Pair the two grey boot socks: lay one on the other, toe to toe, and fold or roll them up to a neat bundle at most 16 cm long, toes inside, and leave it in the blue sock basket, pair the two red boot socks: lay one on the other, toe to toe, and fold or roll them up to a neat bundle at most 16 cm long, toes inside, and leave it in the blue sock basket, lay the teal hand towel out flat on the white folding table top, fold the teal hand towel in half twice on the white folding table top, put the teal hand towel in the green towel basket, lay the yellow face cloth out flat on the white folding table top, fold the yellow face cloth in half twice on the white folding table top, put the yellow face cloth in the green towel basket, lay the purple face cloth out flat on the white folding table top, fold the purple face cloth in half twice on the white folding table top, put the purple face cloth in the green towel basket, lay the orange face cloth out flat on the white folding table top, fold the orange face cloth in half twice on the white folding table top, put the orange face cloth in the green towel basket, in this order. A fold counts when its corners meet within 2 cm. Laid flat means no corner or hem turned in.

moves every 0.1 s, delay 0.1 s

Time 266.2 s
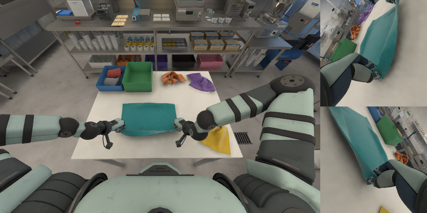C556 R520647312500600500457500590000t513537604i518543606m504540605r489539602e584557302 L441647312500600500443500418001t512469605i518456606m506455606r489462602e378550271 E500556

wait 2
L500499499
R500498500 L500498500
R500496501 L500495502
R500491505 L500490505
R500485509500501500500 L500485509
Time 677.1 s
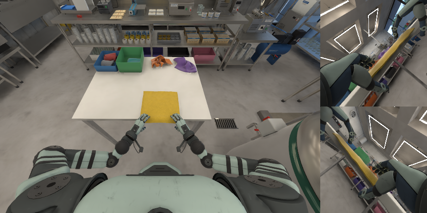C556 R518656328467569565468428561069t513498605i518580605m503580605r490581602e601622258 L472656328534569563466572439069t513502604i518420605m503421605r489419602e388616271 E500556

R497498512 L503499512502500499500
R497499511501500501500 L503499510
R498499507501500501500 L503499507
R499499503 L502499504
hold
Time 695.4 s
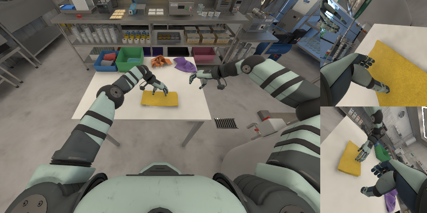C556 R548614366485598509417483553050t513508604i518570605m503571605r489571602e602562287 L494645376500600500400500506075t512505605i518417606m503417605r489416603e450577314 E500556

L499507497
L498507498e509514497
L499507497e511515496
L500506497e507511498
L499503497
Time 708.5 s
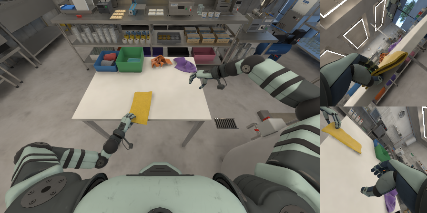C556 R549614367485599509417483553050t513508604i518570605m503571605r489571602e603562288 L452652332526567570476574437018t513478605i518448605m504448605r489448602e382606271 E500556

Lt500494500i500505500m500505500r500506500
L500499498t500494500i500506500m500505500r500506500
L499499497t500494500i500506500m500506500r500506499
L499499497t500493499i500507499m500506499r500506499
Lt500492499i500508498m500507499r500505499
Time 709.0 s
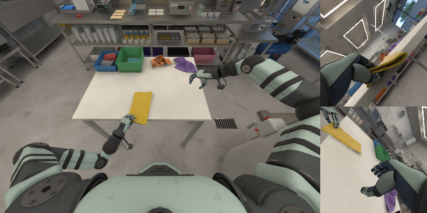C556 R549614367485599509417483553050t513508604i518570605m503571605r489571602e603562288 L452652331526567570476574438005t513472605i518453606m504454606r489457603e382606271 E500556

L500500498t500493498i499505498m500503498
Lt501484495i499509497m500505497
L499500498t502476492i498514495m501508496
Lt503473490i498515494m501509496
hold
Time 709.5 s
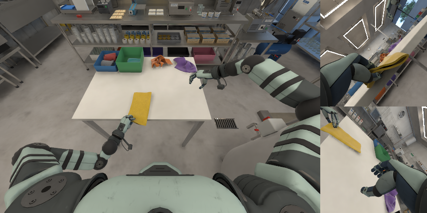C556 R549614367485599509417483553050t513508604i518570605m503571605r489571602e603562288 L452652330526567570476574438003t513471606i518456606m503455606r489460602e381606270 E500556

L500499499t502474489m500510495
hold
hold
Lt502473489
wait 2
L500496499499500499500
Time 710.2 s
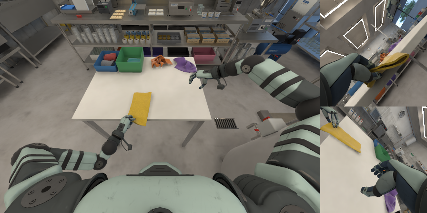C556 R549614367485599509417483553050t513508604i518570605m503571605r489571602e603562288 L452651330526567570476574437002t513471606i521457606m502455607r489460602e381605270 E500556

L500492499498500499500
L500487501496499500500
L500482502494498500500
L501477504492498500500
L501476505490498499500
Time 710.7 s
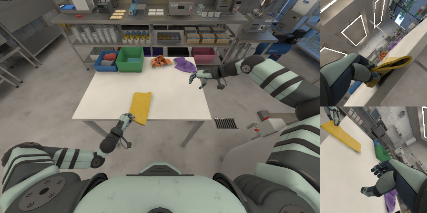C556 R549614367485599509417483553050t513508604i518570605m503571605r489571602e603562288 L452646331525572565478570432002t513471606i521457606m502455607r489461602e379601270 E500556

L501477507489498499500
L502479509488498500500m502510495
L503481511487499501500
L503482513486499501500
L501485514487498501500
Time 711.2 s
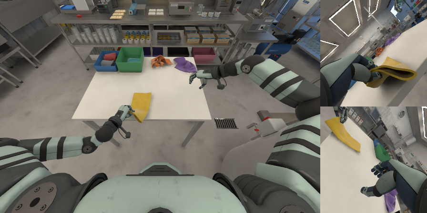C556 R549614367485599509417483553050t513508604i518570605m503571605r489571602e603562288 L453635336523584549481554418002t513471606i521458606m503456607r489461602e375588269 E500556

L500487515487498500500e503464515
L500491515486498500500e509464523
L500493516485498501500e514468527
L499494518485498501500e516473525
L499495518486499500500e517476524
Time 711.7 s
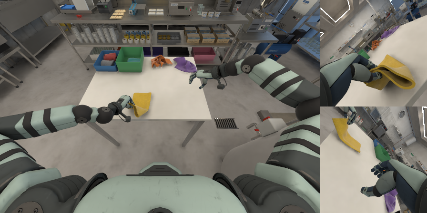C556 R549614367485599509417483553050t513508604i518570605m503571605r489571602e603562288 L454629344522593529484533407002t513471606i521458606m503456607r489462602e377571277 E500556

L500496518486499500500e518481523
L501497517485499500500
L502497519486499500500
L502498520486499500500
L502499520486500500500m501510495
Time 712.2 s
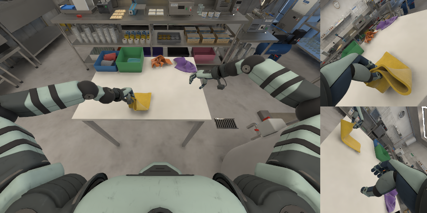C556 R549614366485599509417483553050t513508604i518570605m503571605r489571602e603562288 L454628354522597505486508401002t513472606i521458605m503456607r489462602e386561288 E500556

L501500521487501500500
L501504522487501500500
L502508522487501500500
L502510521488501500500
L502511519490501500500
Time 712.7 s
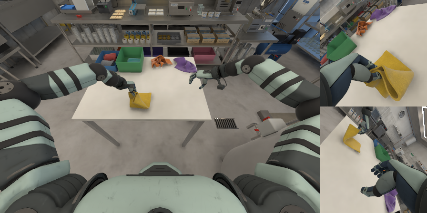C556 R549614366485599509417483553050t513508604i518570605m503571605r489571602e603562288 L455630365522595480484484403002t513472606i521458605m503456607r489462602e398558298 E500556

L501508513493501499500
L501505508496500499500
L500502503498500500500
hold
L499499499
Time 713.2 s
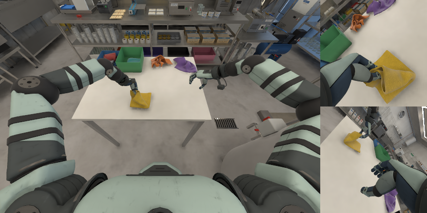C556 R549614366485599509417483553050t513508604i518570605m503571605r489571602e603562287 L456634370523593470483474405002t513472606i521459605m503456607r489462602e407559304 E500556

hold
hold
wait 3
L500501500499500500500
L500503502498500501500
L500506505496499503500
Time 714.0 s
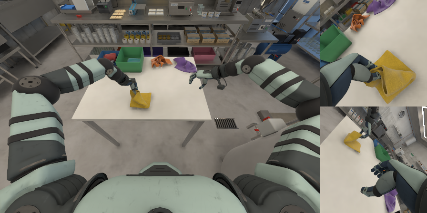C556 R549614366485599509417483553050t513508604i518570605m503571605r489571602e603562288 L456634371522593470483473405002t513472606i521459605m503456607r489462602e408559305 E500556

L499509508494499505500
L500511509493499505500
L500513509493499505500
L500513508493498505500
L500514507493497505500
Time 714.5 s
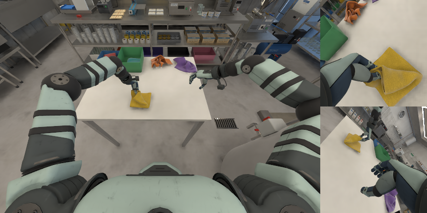C556 R549614366485599509417483553050t513508604i518570605m503571605r489571602e603562287 L455640375516590460488461409002t513472606i521459605m503456607r489462602e421562310 E500556

L500513505494496504500
L500512504495497502500
L500508502497498501500
L500505500498498501500
hold
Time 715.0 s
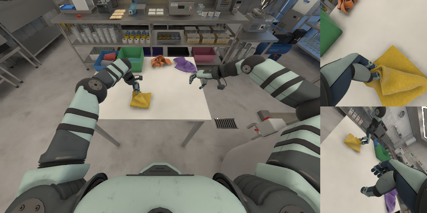C556 R548614366485598509417483553050t513508604i518570605m503571605r489571602e603562287 L456645378514587452494452412002t512472606i520459605m503456607r489462602e437570314 E500556

L499500498
hold
hold
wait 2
L499499496
L498499495
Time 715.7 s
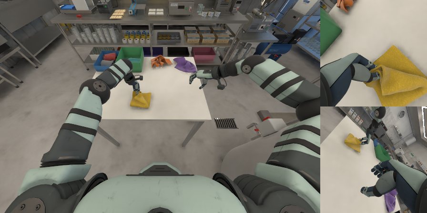C556 R549614366485598509417483553050t513508604i518570605m503571605r489571602e603562287 L456646378513587452495452413002t512472606i520459605m503456607r489462602e440571314 E500556

hold
hold
hold
L499499498501500500500
L499499499502501500500t501484495i497502499m501499499r499491502
L499499499502501500500t500508499i499484502m500485500r499474503
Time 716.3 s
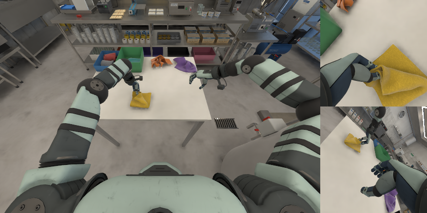C556 R549614366485598509417483553050t513508604i518570605m503571605r489571602e603562287 L455646378513587452496452412002t512472606i520459605m503456607r489462602e438570314 E500556

L499500499502500500500t500525499i500467501m500470500r499467501
L499499499503500500500t501529498i500467500m500473499r500471499
L500499499503500500500i498477498m501483499r502483498
L499499499503500500500t500510499i498489497m501489498r502490498
L499500499t500502500m501492499r502494498
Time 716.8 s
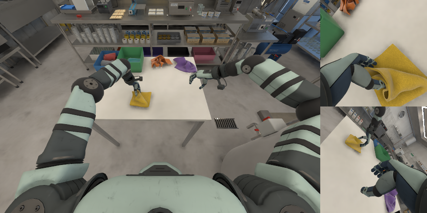C556 R549614366485598509417483553050t513508604i518570605m503571605r489571602e603562287 L455646379513589456495456410057t513497605i519427607m503428606r488426603e435569314 E500556

L499500500503501499500i499497499m500493498
L500501500503501499500m500495499r500497499
L499500501503500499500
L499500501504500499500
L500500501504500499500i500501500m500499500
